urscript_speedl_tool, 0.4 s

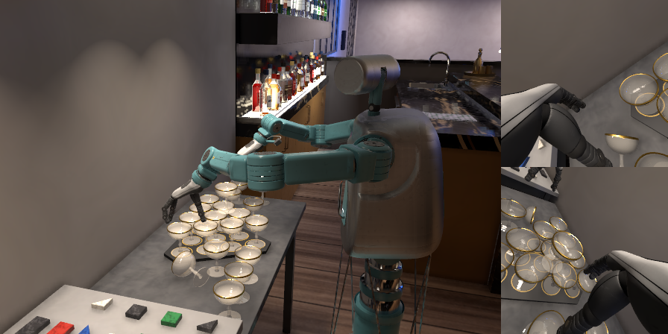R -11 550 1605, 0 100 0, -97 0 -23, 96, tips 15 -9 124, 21 102 125, 4 103 126. L -202 576 1240, 2 100 -4, 100 -2 -5, 96, tips 15 9 124, 21 -100 126, 4 -103 126. Base. Camera 783, 0 31 95, 100 -1 0

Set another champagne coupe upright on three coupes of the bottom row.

speedl(in_tool([0.000, 0.000, 0.000, 0.00, 0.00, 0.00]), a=5) # right
rq_move(0) # right
set_thumb([0.000, 0.000, 0.000]) # right
set_index([0.000, 0.000, 0.000]) # right
set_middle([0.000, 0.000, 0.000]) # right
speedl(in_tool([-0.001, -0.024, 0.063, -0.04, -0.05, -0.65]), a=5) # left
rq_move(1) # left
set_thumb([0.000, 0.000, 0.000]) # left
set_index([0.000, 0.000, 0.000]) # left
set_middle([0.000, 0.000, 0.000]) # left
set_base([0.000, 0.000, 0.000])
